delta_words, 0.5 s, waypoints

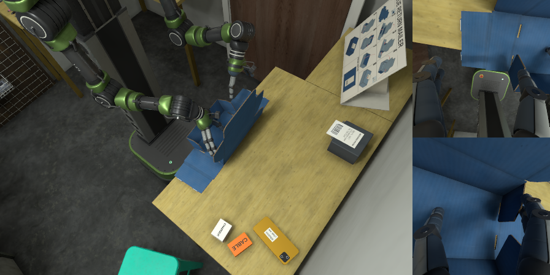R -91 1046 589, 46 74 -50, -32 -38 -87, 126, tips 0 -76 145, 12 74 147, -12 74 147. L 13 986 830, 11 99 -7, -59 0 -81, 126, tips 0 75 146, 12 -74 147, -12 -73 147. Base. Camera 1913, -12 86 50, 99 14 0

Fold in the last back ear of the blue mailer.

R left 1 down 10 away 2 tipnear 1 tipleft 2t500493497i500494502m500500499 L right 134 down 39 tipaway 5 tipleft 2m500500500 B500500500
